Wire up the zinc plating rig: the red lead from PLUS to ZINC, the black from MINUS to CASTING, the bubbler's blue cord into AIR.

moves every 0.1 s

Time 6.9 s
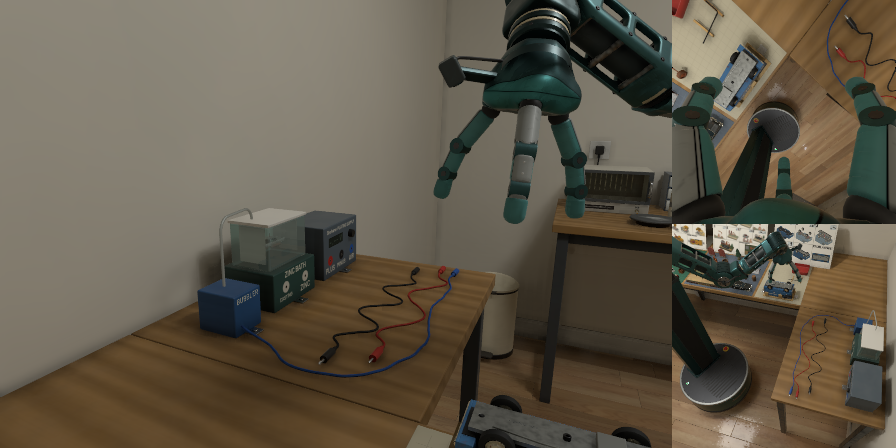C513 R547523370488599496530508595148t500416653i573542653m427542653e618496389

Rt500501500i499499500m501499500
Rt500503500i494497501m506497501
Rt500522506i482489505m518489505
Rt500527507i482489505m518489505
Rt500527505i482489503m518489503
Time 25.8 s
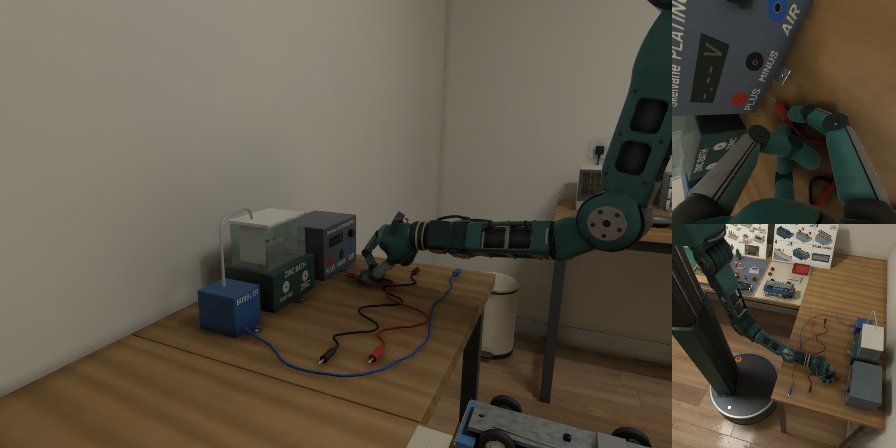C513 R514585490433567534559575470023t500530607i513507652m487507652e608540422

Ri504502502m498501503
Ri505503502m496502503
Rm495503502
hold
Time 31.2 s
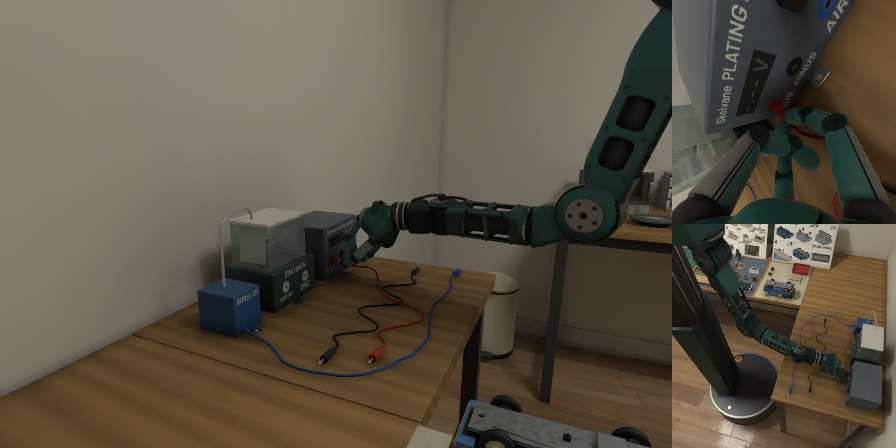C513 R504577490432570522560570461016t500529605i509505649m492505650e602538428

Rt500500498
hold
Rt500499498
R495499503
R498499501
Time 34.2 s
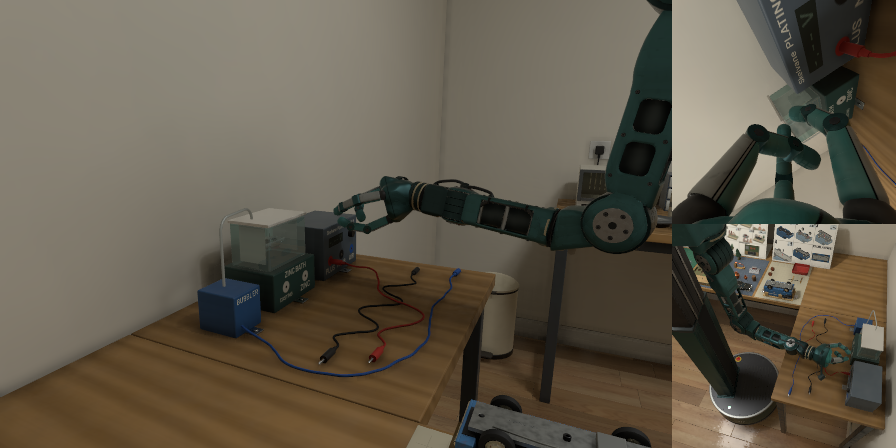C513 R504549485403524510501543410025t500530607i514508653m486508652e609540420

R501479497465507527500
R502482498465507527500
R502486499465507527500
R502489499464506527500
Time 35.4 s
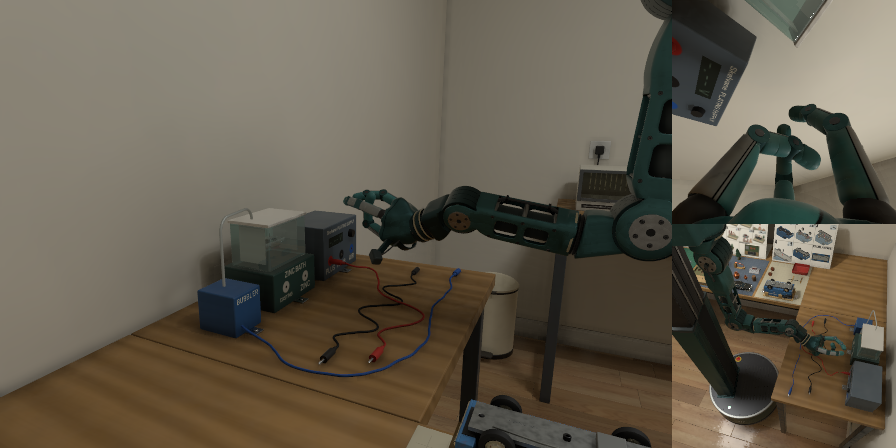C513 R510546480425482564514402489025t500530607i514508653m486508652e616541414

R505520480456504513500
R505521477456504511500
R504522474457503508500
R503521472458502506500
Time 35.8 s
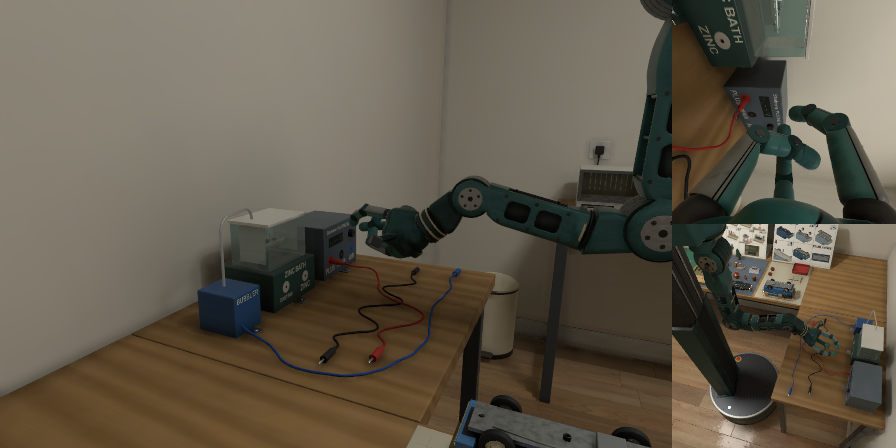C513 R512557470430516570530418549025t500530607i514508653m486508652e618541413

R503519470458502504500
R503518468459501502500
R503517466461500501500
R503516465462500499500
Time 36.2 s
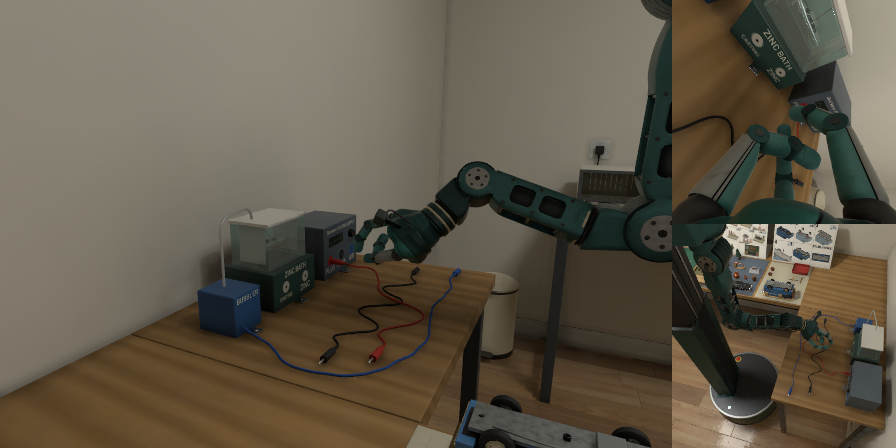C513 R514566454431552550534462586025t500530607i514508653m486508652e619541413

R503514465462499497500
R503512465463497495500
R503510466464496494500
R504509467464495493500
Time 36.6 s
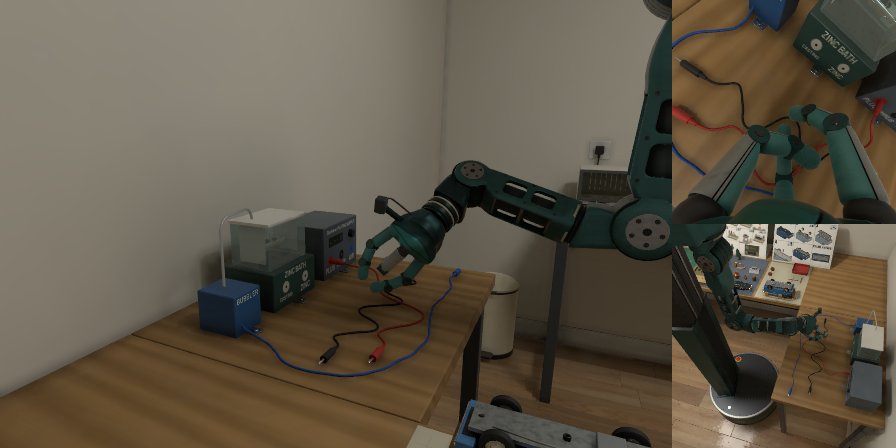C513 R516571437435575510529512595025t500530607i514508653m486508652e615541414

R505508469465495492500
R505507472467494490500
R505507474468493489500
R506508477468493488500
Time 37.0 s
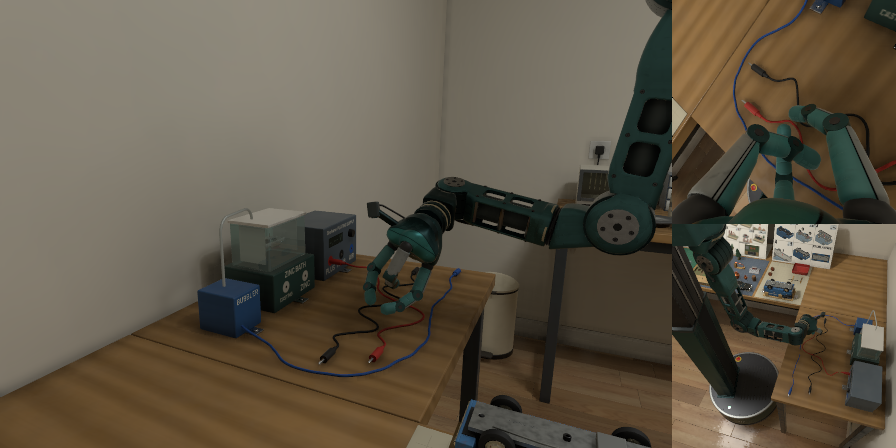C513 R518575423448578465526553581025t500530607i514508653m486508652e609540419

R506509481471494487500
R504510486477495488500
R502509491484497491500
R501507495490498493500
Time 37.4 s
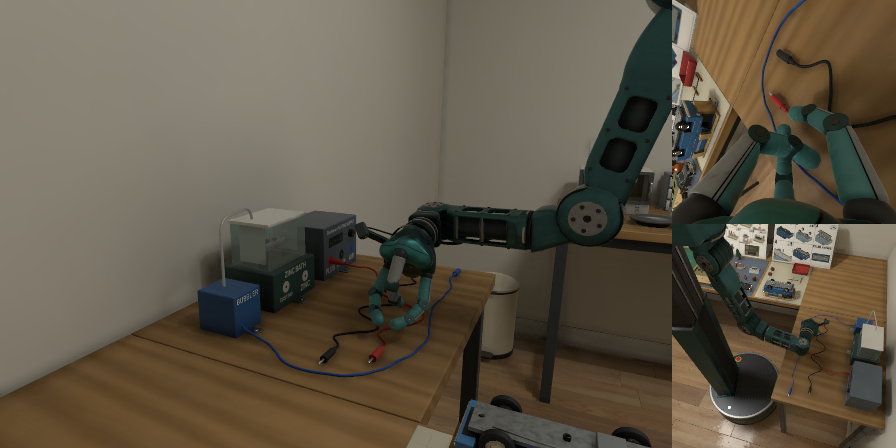C513 R520578416462569439531572562025t500530607i514508653m486508652e601539425

R501505497495499496500
R500503498498499498500
R500502499
R500500500500500499500
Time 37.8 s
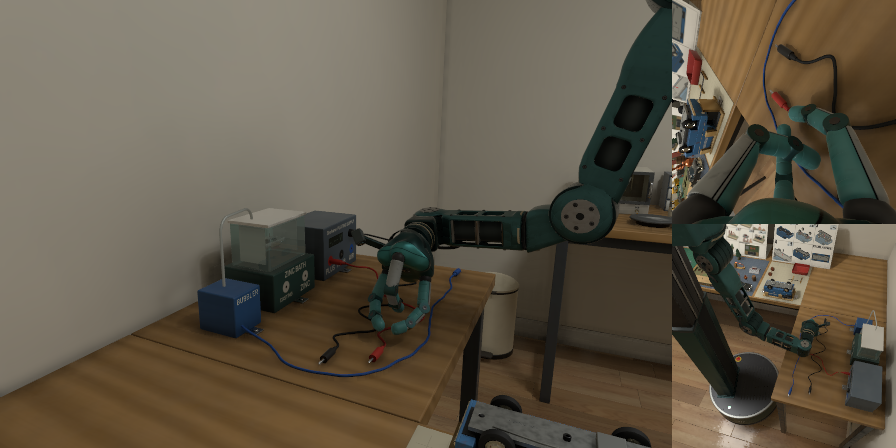C513 R521580416465569436533573560025t500530607i514508653m486508652e599538426

hold
hold
R496504493
R493507486
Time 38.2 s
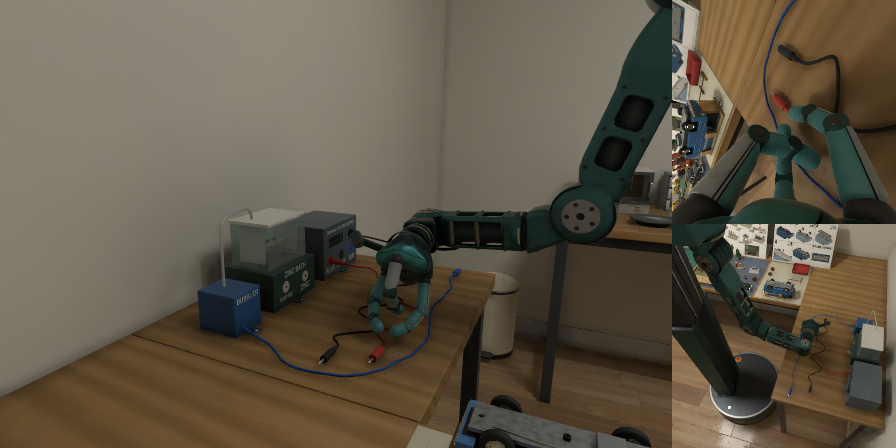C513 R519581414466569436533573560025t500530607i514508653m486508652e599538426

R493509485500500501500
R494510489
R497511493
R498510497
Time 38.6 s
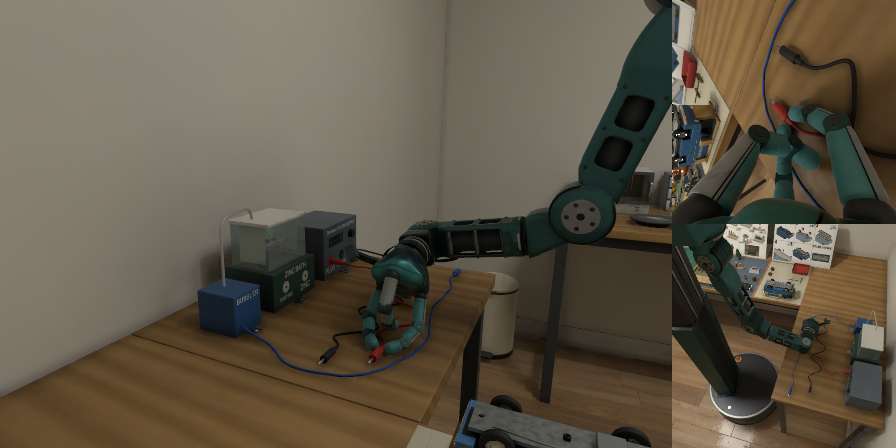C513 R517585409465568436533573560024t500530607i513508652m486508652e598538425

R499506499
Ri502501501m499500502
R500504499501499499500i504502502m498501503
Ri505503502m497502504
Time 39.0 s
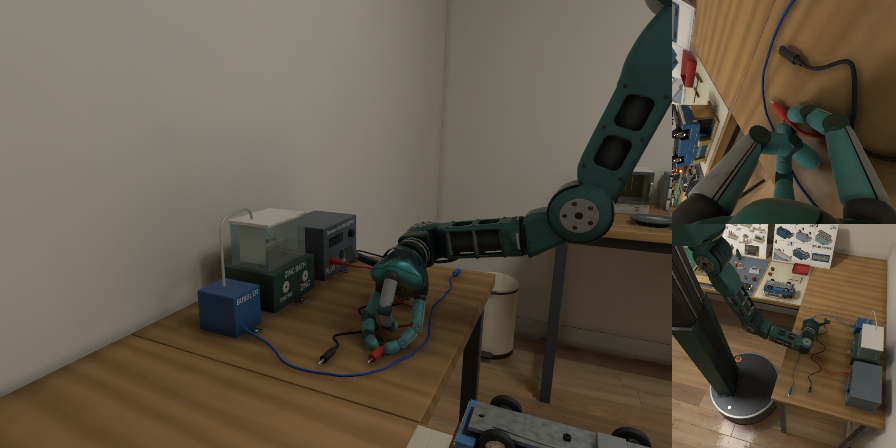C513 R517585409465569436532573561022t500530607i512507652m488507652e597537425

Rt500499499i506504503m495503504
Rt500499498i507504503m493504504
R500504499i508505503m490506503
Ri496497500m504498498
Rt500500501i484491490m514492491
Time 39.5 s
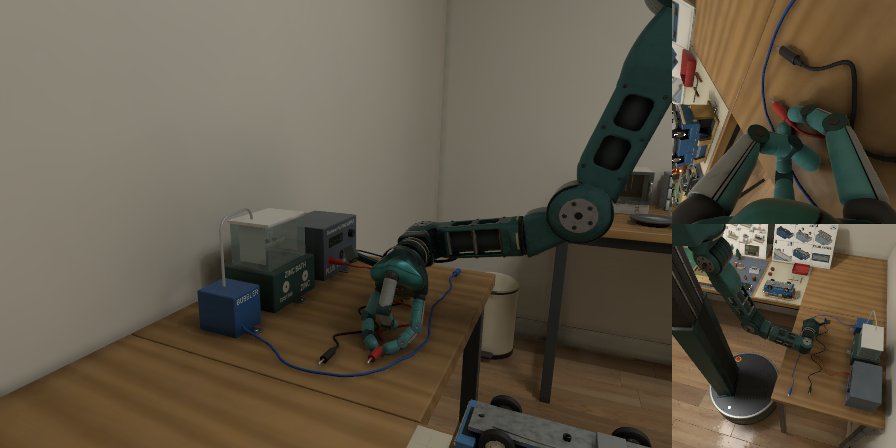C513 R517585409465569436532573561020t500529605i511506652m489506652e597537426

hold
Rt500501502i490494493m510495494
Ri491496494m508496495
Ri491496495
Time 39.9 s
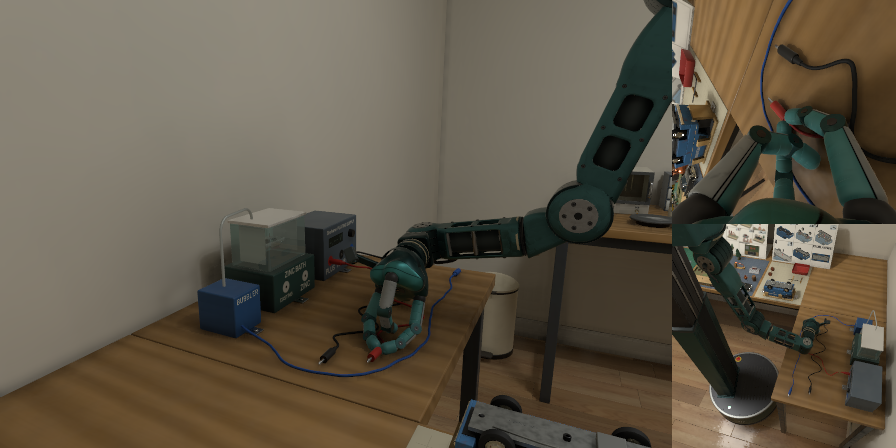C513 R517586409466569436532573561017t500530607i509505650m492505650e597537425

Rt500499498i491496495m508496496
Rt500499497i491496495
Ri491496495
Ri492496495m507496496
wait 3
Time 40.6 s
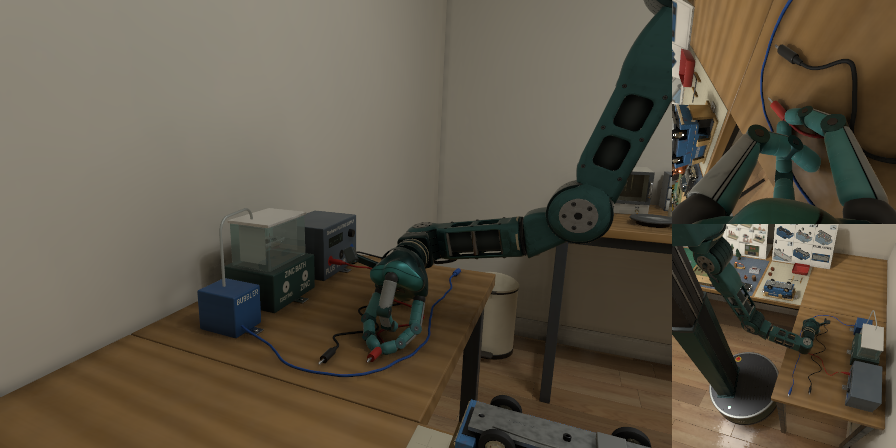C513 R517586409466569436532573561016t500529604i509505650m492505650e597537425

R500493500
R500484500
R500480500t500501502
R501481500t500500499
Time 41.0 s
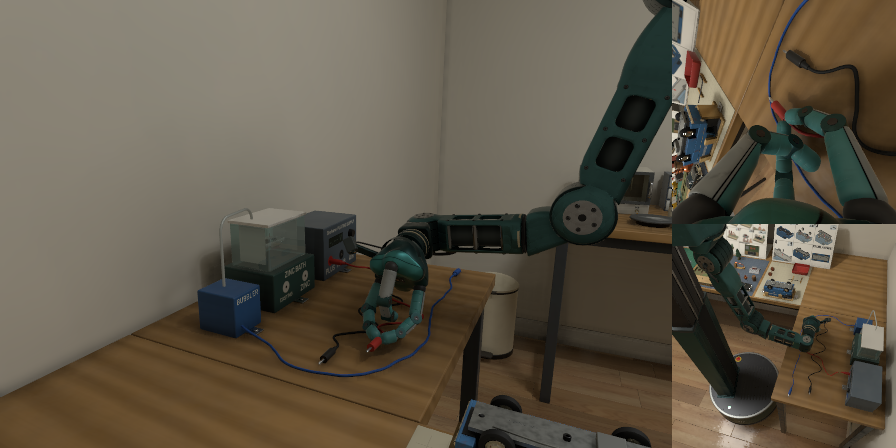C513 R517580409466569436532572561016t500529604i509505650m492505650e598538425

R501489500
R500497500t500499499
hold
Rt500500501
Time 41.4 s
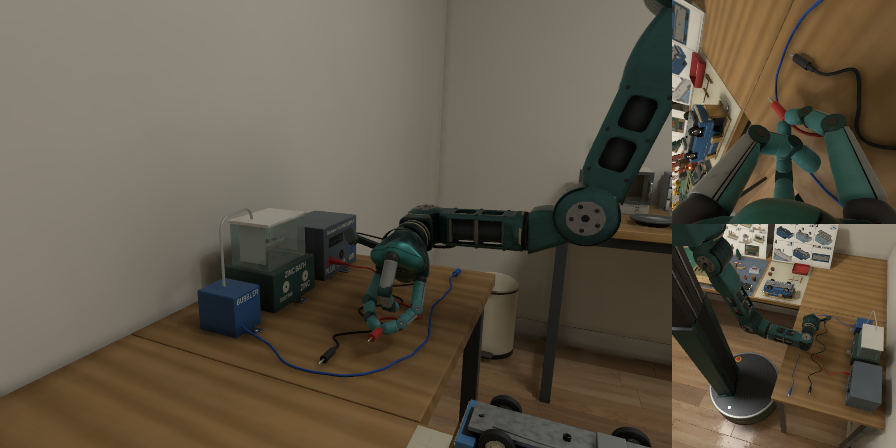C513 R517577409466569436532572561016t500529604i509505650m492505650e599538424

R499499500500501501500
R496494503501507505500
R491490507502514509500
R484489513501522512500
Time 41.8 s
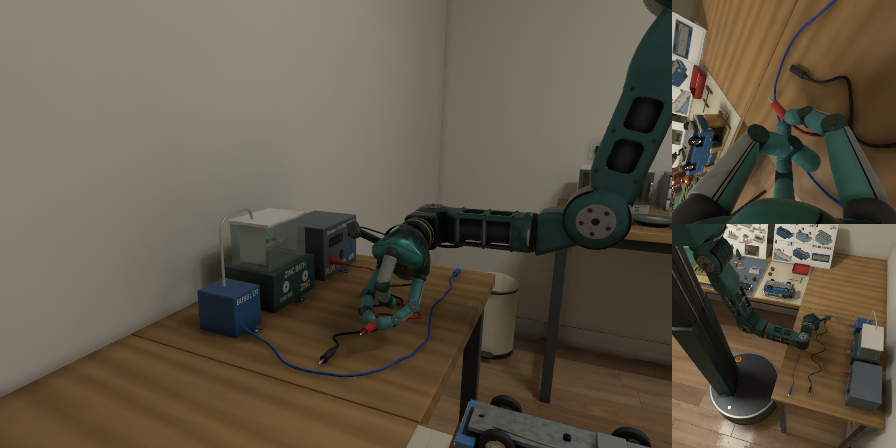C513 R515575411455567441534574558016t500529604i509505650m492505650e603539422

R479490518500528513500
R478491524500532511500
R479492529501533509500t500500499m507496496
R482495535502534506500
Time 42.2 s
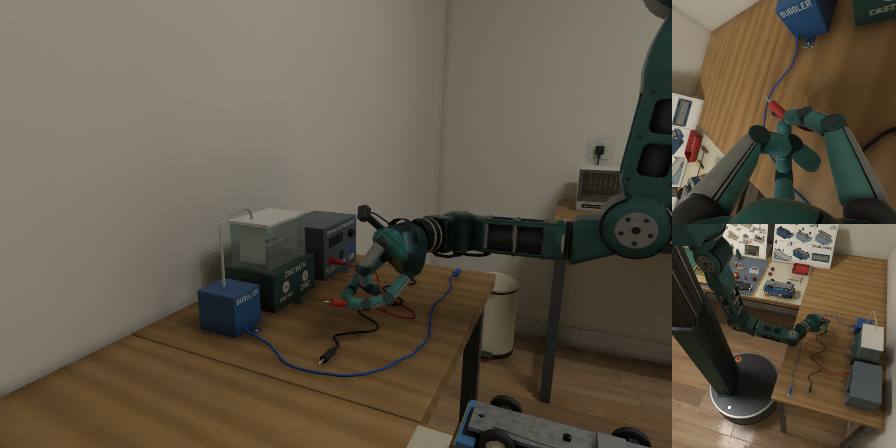C513 R505571422424558470544580541015t500529604i508505649m493504650e613541415

R485497539502535504500
R490500541502535501500t500500501
R494504543502535497500
R498507543502534494500t500500502
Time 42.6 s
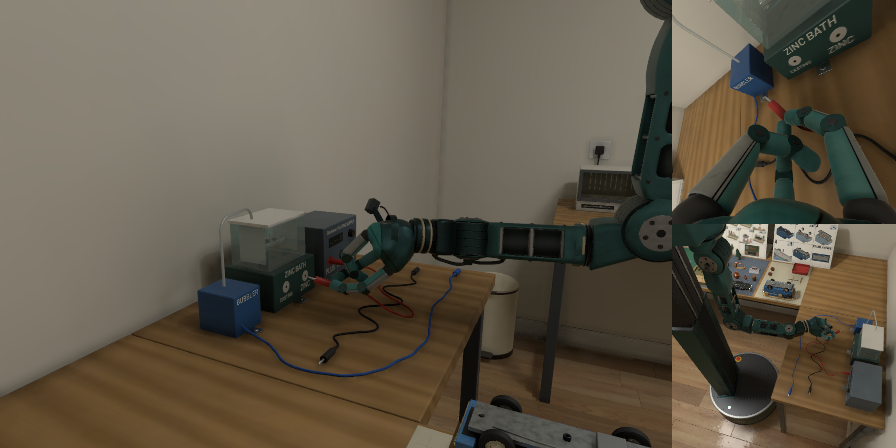C513 R500571441419557513559579517015t500529604i508505649m493504650e618541413

R501510542502533491500
R501512537501528490500
R499510529501522491500
R496507519500514493500
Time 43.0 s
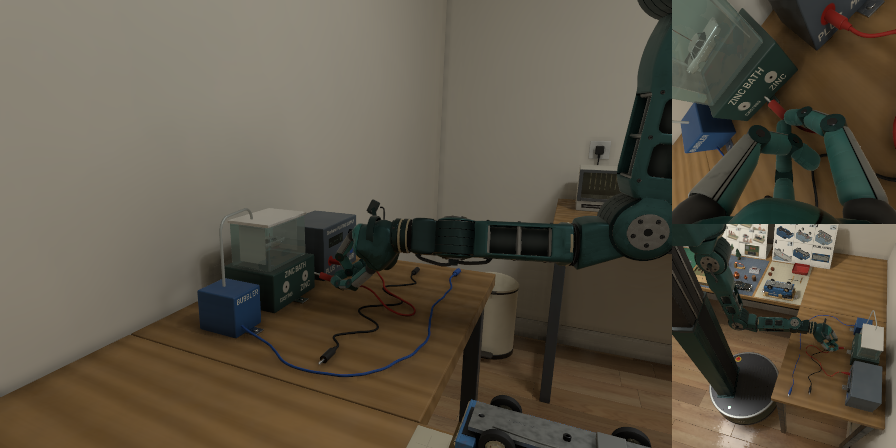C513 R501576458440566544570570491014t500529606i508505649m493504650e611541415

R494504510500507496500
R495502506500503498500
R497501503500502499500
R498500501
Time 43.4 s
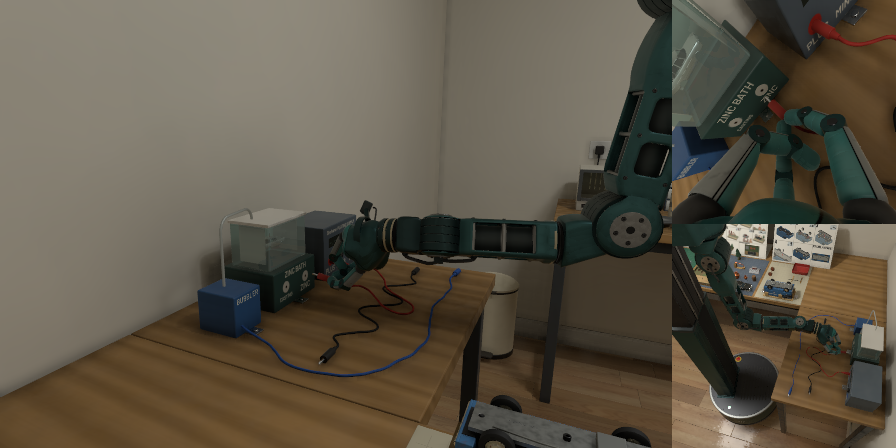C513 R499577461446569548572567485014t500529605i508505649m493504650e607540416

R499500500
hold
hold
R499500501499500498500
R498499501498501496500
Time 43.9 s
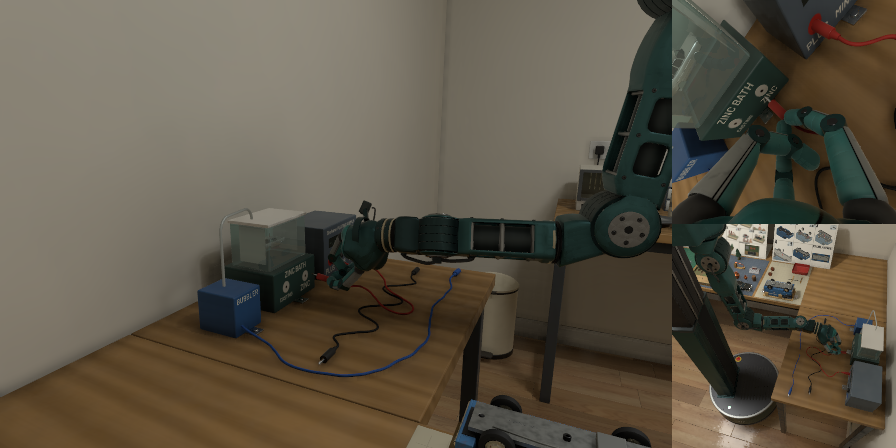C513 R499577462447570548573566485014t500529606i508505649m493504650e606540416

R497499501498501495500
R497499500497501494500
R498499500497501494500
R498499500498501495500
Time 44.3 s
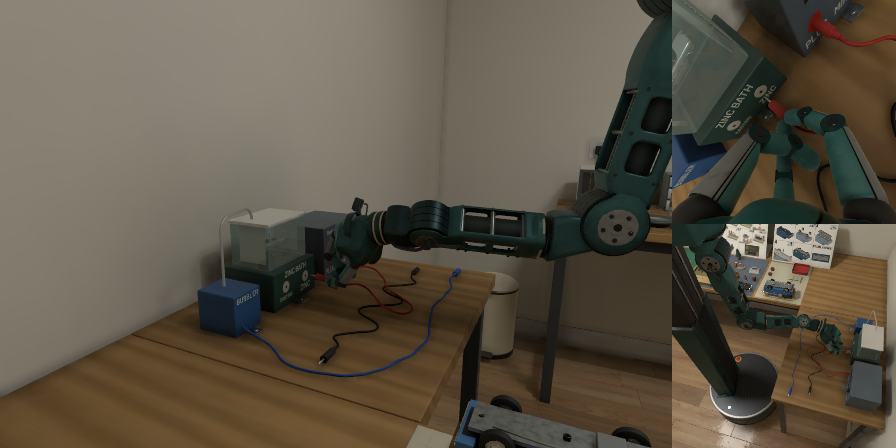C513 R498577462454576546578559481014t500529605i508505649m493504650e602540417

R498499501498501495500
R497499501497501495500
R495500502497501496500
R493500503
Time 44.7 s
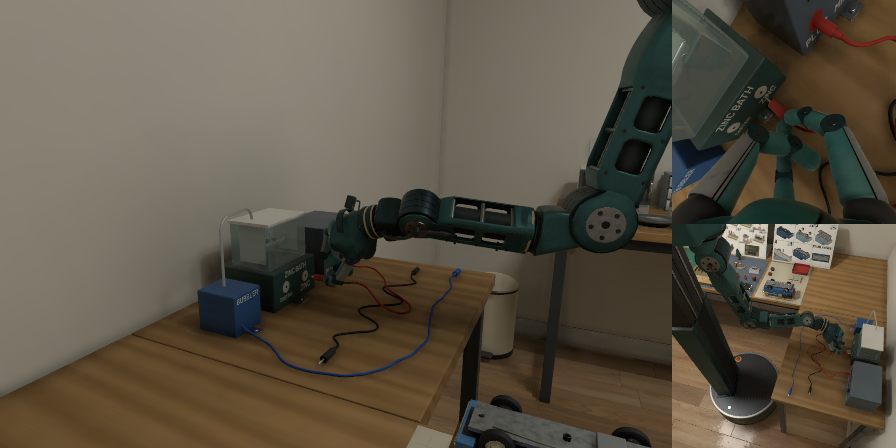C513 R496577462460581543582553478014t500529605i508505649m493504650e598539418

R493500503
R493499504
R493500504
R493500504
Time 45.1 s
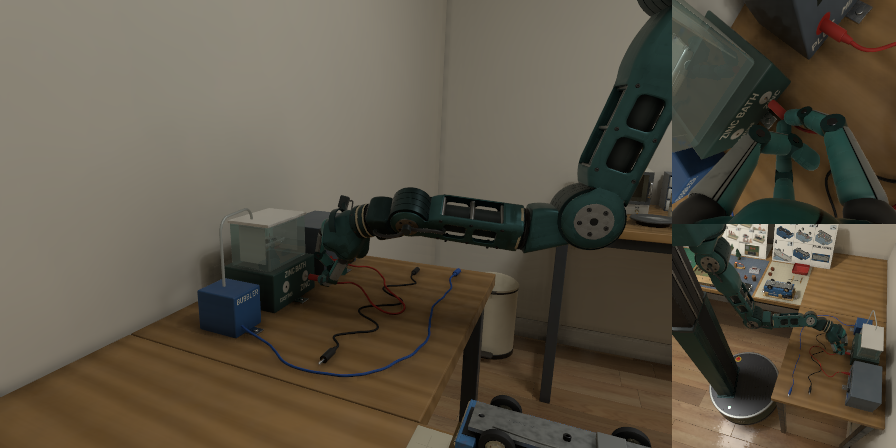C513 R494577464460581543582552477014t500529606i508505649m493504650e595538419

R494498503500500500500
hold
hold
hold
